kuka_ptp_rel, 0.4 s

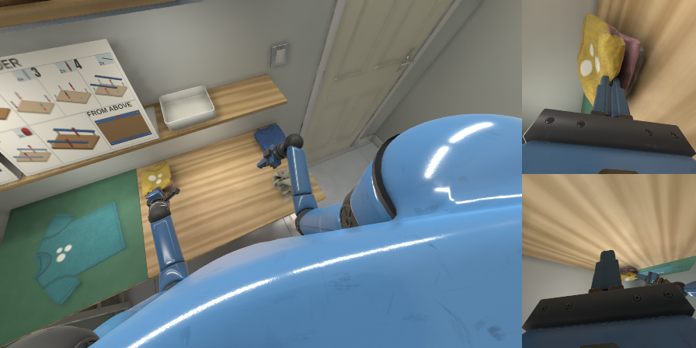R joints 18 7 99 38 -98 -75, 513 -213 127, 26 56 -79, -91 42 0, 0. L joints 7 1 83 -8 -24 99, 622 292 65, 85 15 -50, -49 -9 -87, 4. Torso joints 767. Base. Camera 91 -27 856, 45 -20 -87, -41 -91 0

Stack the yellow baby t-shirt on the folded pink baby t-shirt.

L: PTP_REL {A1 -0.02, A2 0.29, A3 0.57, A4 0.21, A5 -0.82, A6 -0.29}
L: GRIP(23.9)
